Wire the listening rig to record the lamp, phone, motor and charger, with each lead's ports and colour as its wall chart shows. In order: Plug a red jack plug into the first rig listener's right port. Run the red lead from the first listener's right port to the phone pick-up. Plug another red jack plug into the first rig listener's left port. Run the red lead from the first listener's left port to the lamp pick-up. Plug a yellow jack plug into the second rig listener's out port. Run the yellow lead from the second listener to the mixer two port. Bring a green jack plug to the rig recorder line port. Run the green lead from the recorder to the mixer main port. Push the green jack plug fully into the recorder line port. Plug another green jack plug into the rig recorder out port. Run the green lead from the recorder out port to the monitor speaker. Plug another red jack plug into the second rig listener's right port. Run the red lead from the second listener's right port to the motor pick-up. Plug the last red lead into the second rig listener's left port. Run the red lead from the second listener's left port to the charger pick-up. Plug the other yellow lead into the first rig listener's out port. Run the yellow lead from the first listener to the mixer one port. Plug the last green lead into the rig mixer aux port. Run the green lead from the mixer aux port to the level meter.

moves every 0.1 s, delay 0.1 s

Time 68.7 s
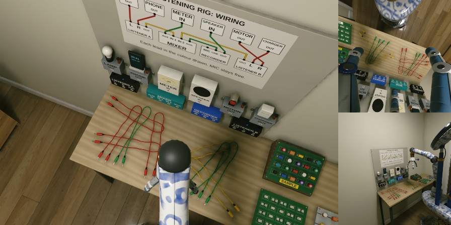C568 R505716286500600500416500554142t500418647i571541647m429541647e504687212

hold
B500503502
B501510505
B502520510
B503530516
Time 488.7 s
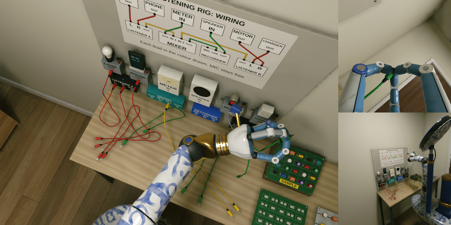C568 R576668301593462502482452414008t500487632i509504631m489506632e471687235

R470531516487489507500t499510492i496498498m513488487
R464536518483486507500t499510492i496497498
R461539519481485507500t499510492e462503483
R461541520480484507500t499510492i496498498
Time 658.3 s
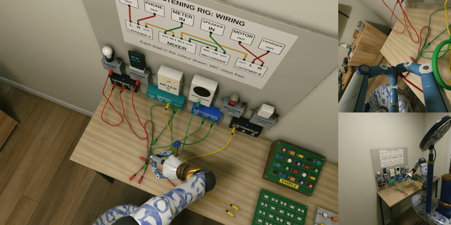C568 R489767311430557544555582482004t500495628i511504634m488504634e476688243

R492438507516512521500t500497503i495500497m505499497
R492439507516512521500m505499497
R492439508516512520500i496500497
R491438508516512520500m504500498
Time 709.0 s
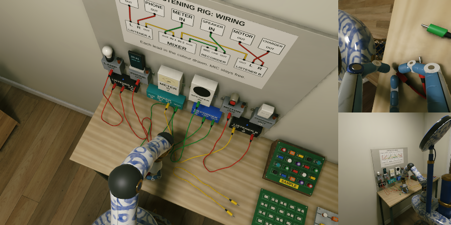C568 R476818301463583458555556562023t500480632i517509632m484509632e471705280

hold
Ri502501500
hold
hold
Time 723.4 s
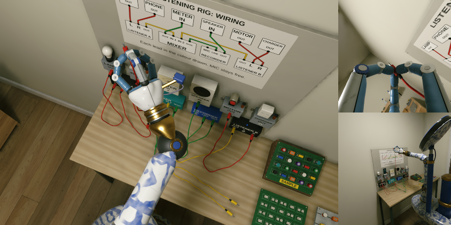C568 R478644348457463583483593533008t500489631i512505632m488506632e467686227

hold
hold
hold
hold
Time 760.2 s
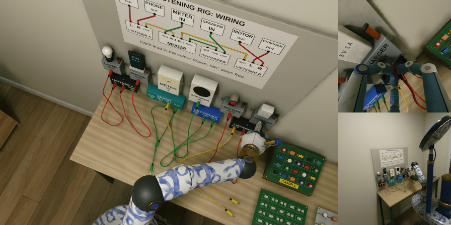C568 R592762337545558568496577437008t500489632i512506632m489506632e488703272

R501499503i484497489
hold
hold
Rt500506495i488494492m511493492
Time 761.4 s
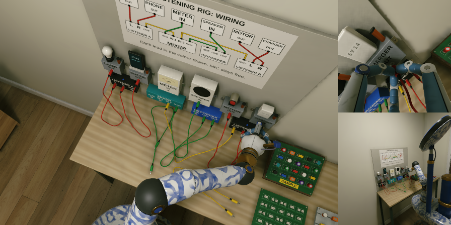C568 R592761338545543578504587450006t500492629i512505632m488505632e491703270

R501498504t500501500
hold
R501501503
R501502503i487497491
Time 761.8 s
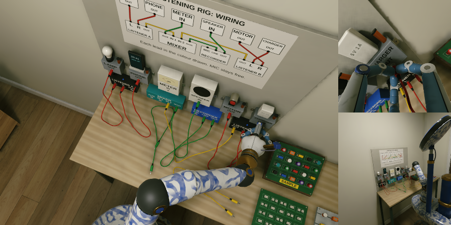C568 R593761339546540579505588452006t500492629i512505632m488505632e492703270

Rm514496491
R501500504
hold
Rt500501500
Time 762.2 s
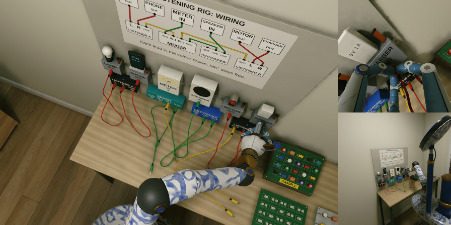C568 R593761339546540579505588453006t500492630i512505632m488505632e492703270

hold
Rm514497490
Rt500500501i487498491
R500501501500501500500
R501501500500502500500
R501502500
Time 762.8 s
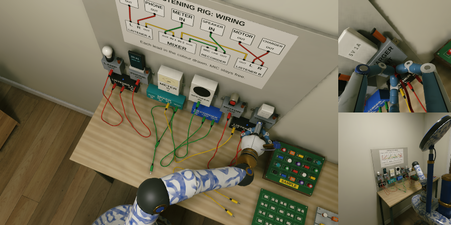C568 R593761339547540579505588453007t500491631i512505632m489505632e492703270

R501502501m514497491
R500501502i487498492m513497491
R499500503
R500498502m514497491
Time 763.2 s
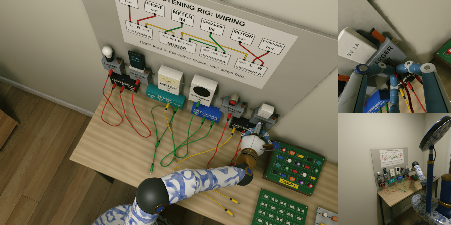C568 R593762339547540579505588453007t500491631i512505632m489505632e492703271

R501497501
R502498501
R503500501t500499500m513497491
Ri488498492
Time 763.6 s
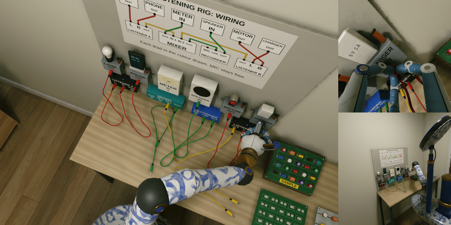C568 R593761339547540579505588452007t500491631i512505632m488506632e492703270

R501500502i488499493m513497492
Rt500504496i490496493m512494493
R500500502t500505496i488495493m513494492
Rt500505496i488495492
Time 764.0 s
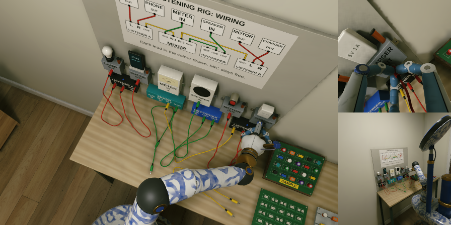C568 R593761339547540579505588452007t500491630i512505631m488506632e492703271

R501500502m513494491
Rt500504497
R500500502504500500500t500502499i494498496m506497496
R500501501509500499500t500500501i499500500m501500500
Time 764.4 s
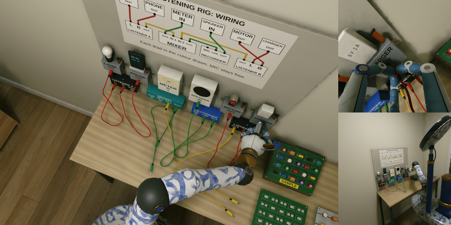C568 R593761339547539579505588453007t500492630i512505632m488506632e492703271

R501501500512500498500t500499500i501501500m499500500
R501501499513499500500t500497500i501501500m498501500
R501501499513498502500t500496500i502502500m498501500
R500500499515497504500t500496500i503502500m498502500e512509505
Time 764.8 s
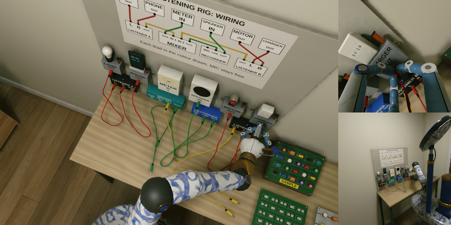C568 R593761339546525585505595469010t500490630i513505632m486506632e494705271

R500501498515497505500m498502500
R501502498513496506500t500498500i501501500
R500502498510495505500t500497501m500501500
R500502499507496503500t500497502i500501500
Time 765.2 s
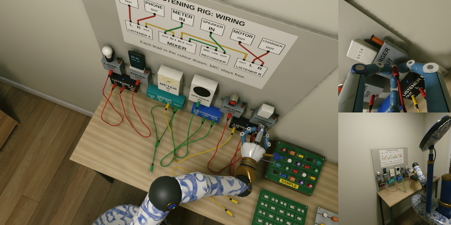C568 R593761339540509591498600491016t500486630i515507632m485508632e502709273

Rt500497502
Ri500501501
Rt500499501i500501501
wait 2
R500500501
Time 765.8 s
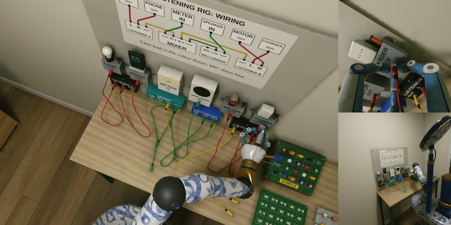C568 R593762339538507592498600493019t500483632i515508633m485509632e503710273

R500501502i499500500
R499501502t500505500i495498500m504498500
hold
R500500500t500505500i495497500m504498500
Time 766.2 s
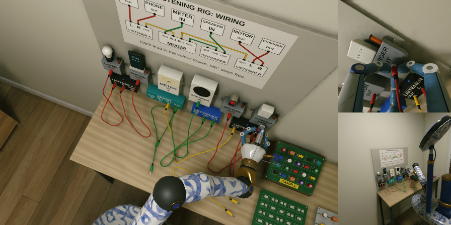C568 R593762339538507592498600494014t500485633i513508633m487508632e503711273

Rt500504500m504498500
Rt500503498i495496496m505497497
Rt500509493i486492488m513492489
Rt500514487i479488479m520488480
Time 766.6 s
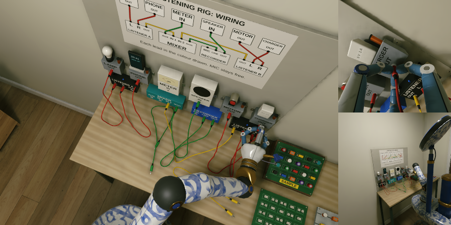C568 R593762339538507592498600493008t500489632i510506633m489506632e503711273

Rt500513489i481490482m518490483
R501500502i482490484m517490485
R502500505m516490485
R503500509i481491484
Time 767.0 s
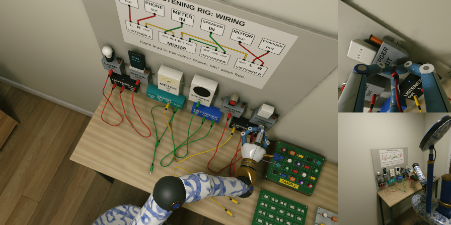C568 R593762340538507592498600494006t500489631i510505632m491506631e503711273

R505501511
R505501511t500513490i480490483m517488485
Rt500514489i479489481m519488483
R501501504
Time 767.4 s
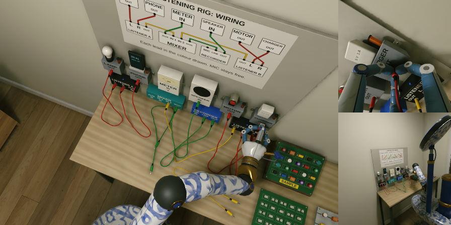C568 R594762342538507592498600494007t500489631i510505631m490507630e504712274

R500501499
R499501498
hold
R499500499t500515488i479489480m520488481
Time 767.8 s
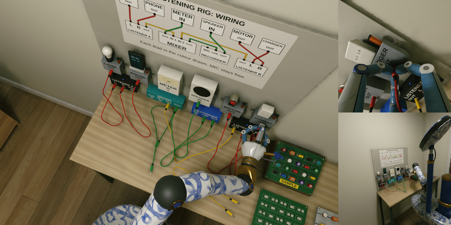C568 R594762341538507592498600494006t500489631i510505631m490506631e503711274

hold
Rt500514489i480490482m518489483
Rt500507495i490495492m510494493
Rt500499500i499500500m501500500
Ri501500500m499500500
R500500499t500498500i501501500m498501500
Rt500498499i501501499m498501499
Rt500497499i502502499m497502499
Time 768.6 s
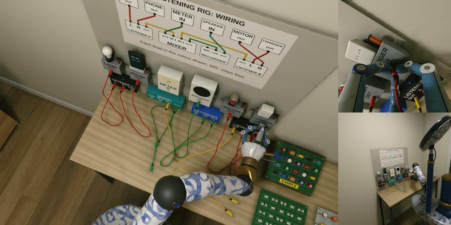C568 R594762341538507592498600493010t500487632i512505632m489507632e503711273

Rt500496500i503502500m497502500
Ri503502501
Rt500498501i503502501m498501501
Rt500499501
Rm499500501
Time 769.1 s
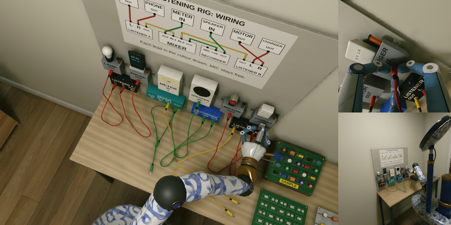C568 R594762341538507592498600493019t500482632i515508632m485509631e503711273

Ri500501500m499500501
hold
Ri500501500
Rt500499500
R499500497m499500500
R496500492i501500500
R494497486t500499500i502501500m498501500
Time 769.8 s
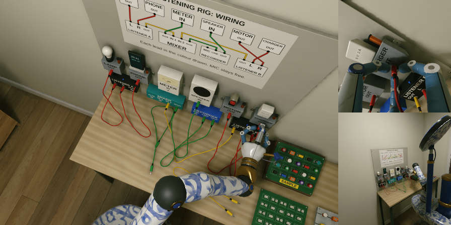C568 R593762340538507592498600493021t500481632i516509632m484509632e503711273

R493493482i501500500m499501500
R492491479t500498500i502501500m498501500
R490490477e492489489
R489492475
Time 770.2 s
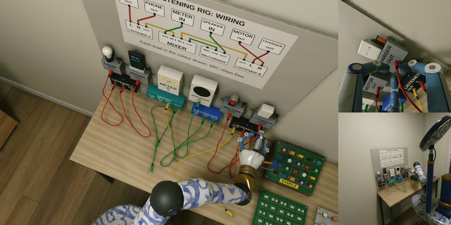C568 R590759332539507592498600494025t500480632i518510632m482510632e501707269

R489497474
R488500468
R485500462
R483499457
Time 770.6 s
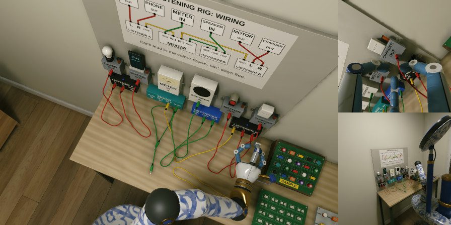C568 R585758318539507592498600494026t500479632i518510632m482510632e498702263

R481500453
R482500456e496492483
R484500459
R489501473
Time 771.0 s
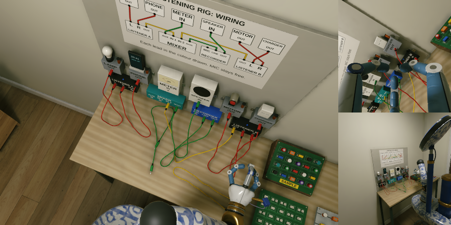C568 R576758299539507592498600494026t500479632i518510632m482510632e495697254

R495500488
hold
hold
hold
R501500500
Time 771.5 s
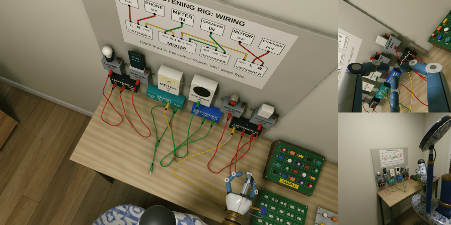C568 R574758294539507592498600494026t500479632i518510632m482510632e495695251

R503502500500501502500
R506505501498504504500
R510509502497506506500e497497496
R514512502496509508500e497496493
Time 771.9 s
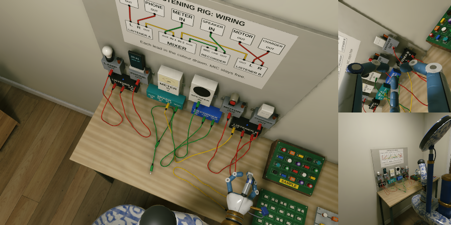C568 R576759294541509591494600493026t500479632i518510632m482510632e495695251

R518514501494512510500e494495491
R518516499493514513500e492495490
R517517497493516515500e491494490
R517517495493519516500e490493489
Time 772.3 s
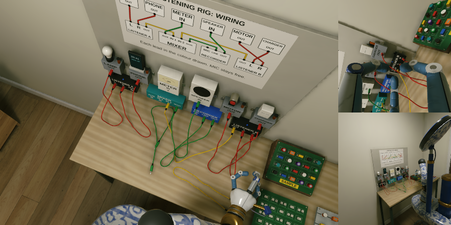C568 R583766294552523582478597488026t500479632i518510632m482510632e493694248

R514517492492521516500e488493488
R510516489492523517500e487494487
R505514485492524518500e486494487
R499512482492525518500e485494487
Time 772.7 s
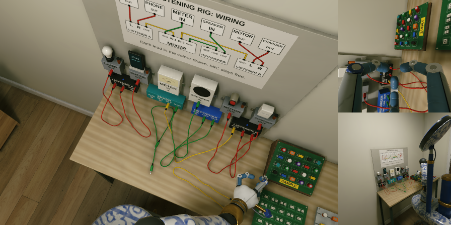C568 R590775290565544561451587490026t500479632i518510632m481510632e489691244

R492509480492526516500e485494488
R486505478492526515500e485494489
R480502477492525515500e485495490
R477498477491524513500e486496491
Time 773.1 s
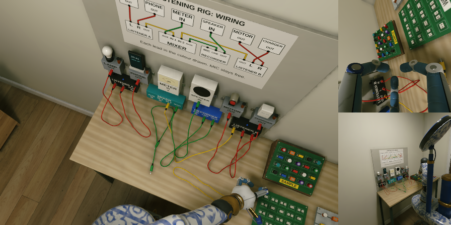C568 R587780281569567530429571504026t500479632i518511632m481510632e483689239

R473496477491523511500e487497492
R472494479492521510500
R473492480492519508500
R474491483493517507500
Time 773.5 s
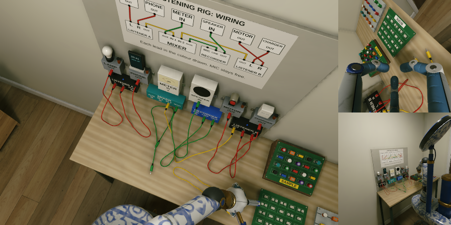C568 R575778270561579499423560522026t500479632i518510632m481510632e477687235

R477491486494514506500
R481493489495511504500
R487495493496507503500
R493497496497504502500
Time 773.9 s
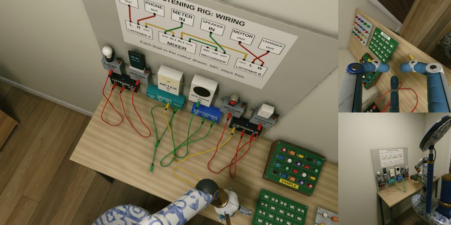C568 R565775263553583480424556533026t500479632i518510632m481510632e473687233

hold
hold
R500511500
R500524500
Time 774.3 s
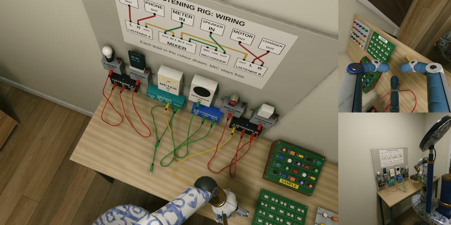C568 R563774262551583477425556534026t500479632i518510632m481510632e473687233

R500534500
R499539500
R499543500501500500500e523506513
R500544500e526507515
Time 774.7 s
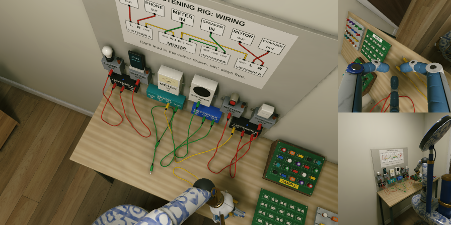C568 R563788262551583476425556534026t500479632i518510632m481510632e478688238

R500541500e524509517
R499535501
R499529500
R500522500
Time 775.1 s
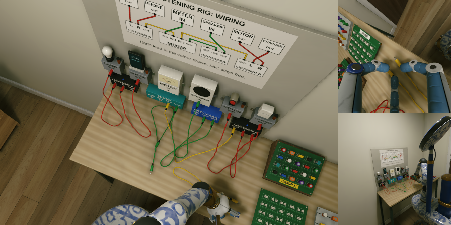C568 R563806262551583476425556535026t500479632i518510632m481510632e489692245

R499512500
hold
R500500500
hold
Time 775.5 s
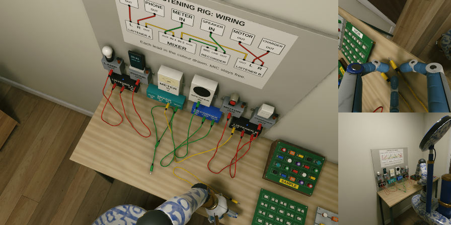C568 R563812262551583477425556535026t500479632i518510632m481510632e493694248

R502500500
R509502500500498500500
R516506500500496501500
R515510501500496501500
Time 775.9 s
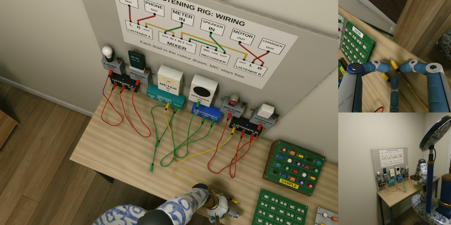C568 R565812262551583477424556534026t500479632i518510632m481510632e494694249

R510512501500497500500
R504512500
R501510500
R500505500500508499500
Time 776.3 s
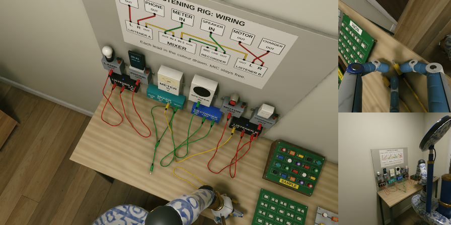C568 R569817262551583479423555531026t500479632i518510632m481510632e499697252

R500502500500517500500
R500501500500520500500
R499500499500519500500
R499500500500512500500
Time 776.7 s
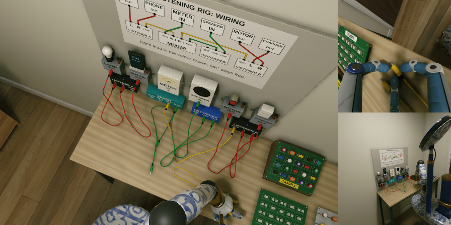C568 R569819262547583469431556546026t500479632i518510632m481510632e502700255

hold
hold
hold
R501502500500502500500t500506500i495497500m505498500
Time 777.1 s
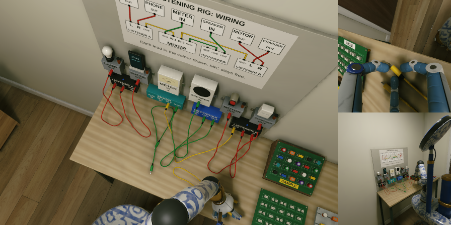C568 R569819262543583464436556553026t500479632i518510632m481510632e503701256

R502504500500504500500i491495500m509495500
R502503501i496498500m504498500
R501502500500501500500t500504500i495499500m504498500
Rt500503500i497499500m503499500
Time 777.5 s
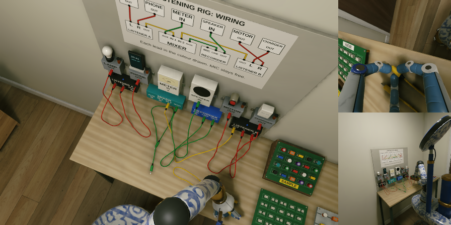C568 R569820262542583463438556555013t500485632i513506632m487507632e504702257

Rt500504500
Rt500501499i497500498m503499498
Rt500501498i495499496m504498496
R500501500
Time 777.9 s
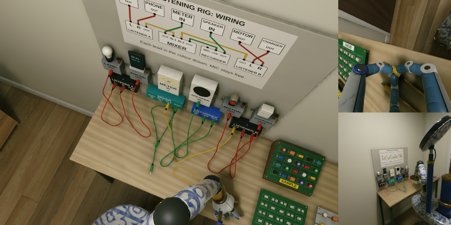C568 R569820262542583463438556555010t500487632i512505632m488506632e504702257

R500495500t500501499m505498497
R500489500500499499500t500501500i494499497m506498497
R500486500t500502500i494498496m507498496
R499486500499500499500i493498495
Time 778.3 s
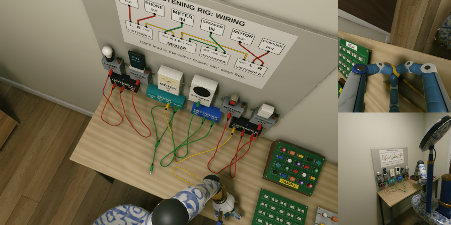C568 R569817262542583463438556555010t500488631i512505632m488505632e503701256

R499484500499499498500t500502499i492497495m508497495
R498481501499498497500t500502499i491497494m509497494
R498479502499498496500t500502499i490497494
R498478503498498496500t500502499i489497493m510497493
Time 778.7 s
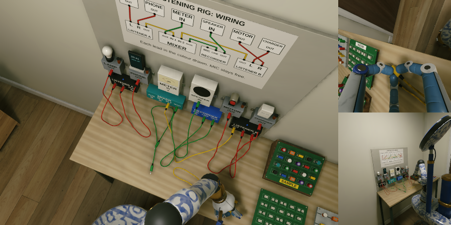C568 R569809262546581463439559553008t500489630i512505632m488505632e498698253

R496476503498498495500t500502499i489496492m511496492
R495472503498497494500t500503499i488496491m512496491
R495468504497496492500i487496491m513496491
R495465505497496491500i486496490m514496490
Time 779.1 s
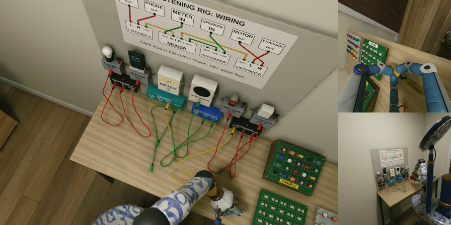C568 R567798264554575463442565548008t500490630i512505632m488505632e491693250

R493461506496495489500t500503499i485495489m514495489
R491456507496494487500i485495488m515495489
R490451508495493485500
R490445508494491482500i484495488m515495488
